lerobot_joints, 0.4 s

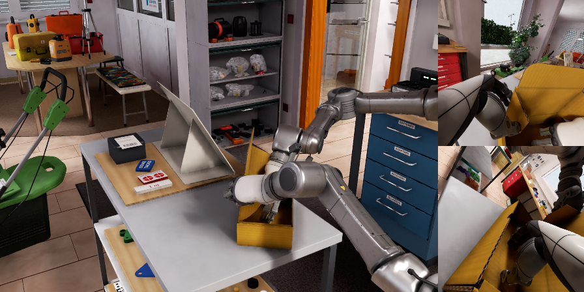R joints 69 47 -72 105 74 -42 -20, 675 -33 20, 32 3 -95, 5 100 5, 54, tips 13 17 134, 26 88 135, 7 85 135, -11 43 71. L joints 49 47 -36 109 55 -57 78, 719 102 152, 3 -72 -69, -100 -4 0, 43, tips 14 -21 134, 26 -80 135, 7 -80 135, -11 -44 68. Torso joints 661. Base. Camera 663 1046 692, 13 -91 -39, -99 -13 -2
{"right_j1.pos": 68.8, "right_j2.pos": 47.0, "right_j3.pos": -71.6, "right_j4.pos": 104.8, "right_j5.pos": 73.9, "right_j6.pos": -42.1, "right_j7.pos": -19.8, "right_grip.pos": 52, "right_thumb_x.pos": 13.1, "right_thumb_y.pos": 16.9, "right_thumb_z.pos": 134.1, "right_index_x.pos": 25.9, "right_index_y.pos": 88.3, "right_index_z.pos": 134.8, "right_middle_x.pos": 6.6, "right_middle_y.pos": 85.4, "right_middle_z.pos": 135.3, "right_ring_x.pos": -10.8, "right_ring_y.pos": 43.1, "right_ring_z.pos": 70.9, "left_j1.pos": 49.1, "left_j2.pos": 46.9, "left_j3.pos": -35.7, "left_j4.pos": 109.0, "left_j5.pos": 55.4, "left_j6.pos": -57.5, "left_j7.pos": 77.9, "left_grip.pos": 41, "left_thumb_x.pos": 13.7, "left_thumb_y.pos": -20.9, "left_thumb_z.pos": 134.1, "left_index_x.pos": 25.9, "left_index_y.pos": -79.8, "left_index_z.pos": 134.7, "left_middle_x.pos": 6.6, "left_middle_y.pos": -80.0, "left_middle_z.pos": 135.1, "left_ring_x.pos": -10.8, "left_ring_y.pos": -44.2, "left_ring_z.pos": 68.4, "t1.pos": 661.3, "forward.pos": 0.0, "left.pos": 0.0, "turn_left.pos": 0.0}

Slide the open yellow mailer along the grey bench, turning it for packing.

{"right_j1.pos": 68.9, "right_j2.pos": 46.0, "right_j3.pos": -72.7, "right_j4.pos": 103.8, "right_j5.pos": 74.1, "right_j6.pos": -43.1, "right_j7.pos": -20.4, "right_grip.pos": 59, "right_thumb_x.pos": 12.9, "right_thumb_y.pos": 14.1, "right_thumb_z.pos": 134.0, "right_index_x.pos": 31.9, "right_index_y.pos": 97.0, "right_index_z.pos": 135.8, "right_middle_x.pos": 6.6, "right_middle_y.pos": 85.5, "right_middle_z.pos": 135.3, "right_ring_x.pos": -10.8, "right_ring_y.pos": 43.6, "right_ring_z.pos": 70.6, "left_j1.pos": 50.0, "left_j2.pos": 48.3, "left_j3.pos": -36.0, "left_j4.pos": 108.4, "left_j5.pos": 56.9, "left_j6.pos": -58.6, "left_j7.pos": 76.3, "left_grip.pos": 51, "left_thumb_x.pos": 13.3, "left_thumb_y.pos": -17.5, "left_thumb_z.pos": 134.2, "left_index_x.pos": 25.9, "left_index_y.pos": -85.9, "left_index_z.pos": 135.4, "left_middle_x.pos": 5.7, "left_middle_y.pos": -86.7, "left_middle_z.pos": 135.2, "left_ring_x.pos": -10.8, "left_ring_y.pos": -43.6, "left_ring_z.pos": 71.3, "t1.pos": 660.3, "forward.pos": 0.0, "left.pos": 0.1, "turn_left.pos": 0.0}
